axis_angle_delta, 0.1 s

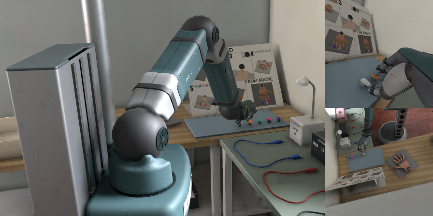R 325 682 50, -9 61 -79, 73 58 36, 22, tips 15 28 124, 21 65 126, 4 66 125. Base. Camera 207 -732 591, -12 94 -32, 99 11 -6

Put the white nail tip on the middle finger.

position: -0.2 1.2 -0.5; rotation: 0.81 -0.07 0.59 0.7; gripper: 2.2; thumb: 0.0 0.0 0.0; index: 0.0 0.0 0.0
